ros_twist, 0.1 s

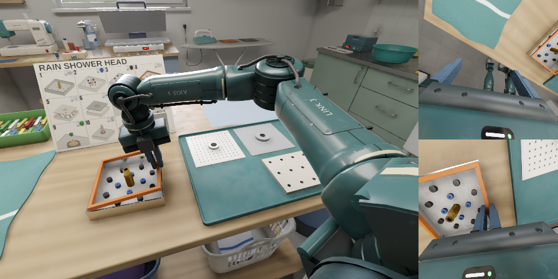R 510 -158 74, -4 -13 -99, -35 -93 14, 7. L 481 244 253, 0 0 -100, 0 -100 0, 110. Base. Head -35 36. Camera 102 -50 441, 67 -46 -59, -57 -82 0

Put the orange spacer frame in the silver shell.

right_twist: {linear: {x: 0.009, y: 0.009, z: -0.033}, angular: {x: 0.00, y: 0.00, z: 0.00}}
right_gripper: {position: 0.000}
left_twist: {linear: {x: 0.000, y: 0.000, z: 0.000}, angular: {x: 0.00, y: 0.00, z: 0.00}}
left_gripper: {position: 0.110}
cmd_vel: {linear: {x: 0.000, y: 0.000}, angular: {z: 0.00}}
head: {pan: 0.00, tilt: 0.00}
